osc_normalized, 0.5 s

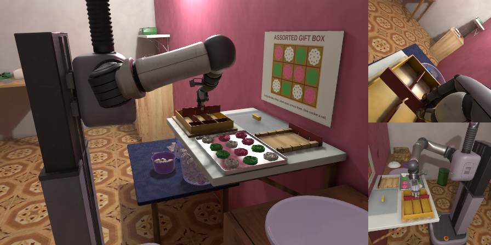R 400 171 72, -4 1 -100, -3 100 1, 0, tips 12 33 105, 20 44 106, 5 44 105, -8 35 50. Base. Camera 102 -879 382, 20 93 -32, 97 -22 -4

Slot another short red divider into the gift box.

[0.024, -0.001, -0.031, -0.001, 0.012, -0.002, 1.00, 0.010, -0.001, 0.001, 0.000, 0.000, 0.000, 0.000, 0.000, 0.000, 0.000, -0.001, -0.006, 0.000, 0.000, 0.000]
